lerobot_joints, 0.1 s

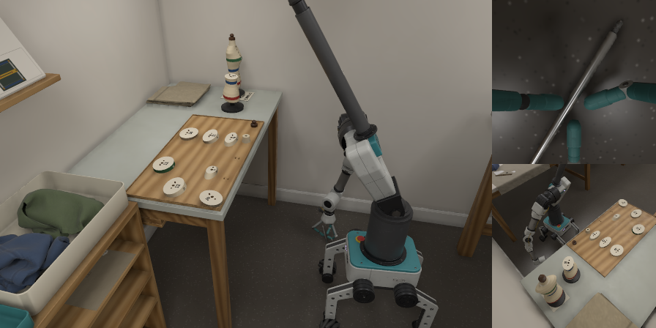R joints 13 45 -46 47 -93 14 -36, 203 -472 -11, 0 0 -100, -99 -14 0, 24, tips 0 -19 167, 16 10 167, -16 9 168. Torso joints 29. Base. Camera 384 1278 1652, 14 -83 -55, -99 -15 -3
{"j1.pos": 13.5, "j2.pos": 45.3, "j3.pos": -46.1, "j4.pos": 46.6, "j5.pos": -92.5, "j6.pos": 14.5, "j7.pos": -36.0, "grip.pos": 14, "thumb_x.pos": 0.0, "thumb_y.pos": -18.7, "thumb_z.pos": 167.2, "index_x.pos": 15.6, "index_y.pos": 9.5, "index_z.pos": 167.4, "middle_x.pos": -15.8, "middle_y.pos": 9.2, "middle_z.pos": 167.5, "t1.pos": 28.5, "forward.pos": 0.0, "left.pos": 0.0, "turn_left.pos": 0.0}

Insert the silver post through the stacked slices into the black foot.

{"j1.pos": 13.9, "j2.pos": 43.8, "j3.pos": -45.1, "j4.pos": 44.4, "j5.pos": -90.7, "j6.pos": 14.7, "j7.pos": -39.5, "grip.pos": 14, "thumb_x.pos": 0.0, "thumb_y.pos": -18.3, "thumb_z.pos": 167.1, "index_x.pos": 16.1, "index_y.pos": 8.9, "index_z.pos": 168.0, "middle_x.pos": -16.2, "middle_y.pos": 9.1, "middle_z.pos": 167.4, "t1.pos": 28.5, "forward.pos": 0.0, "left.pos": 0.1, "turn_left.pos": 0.0}
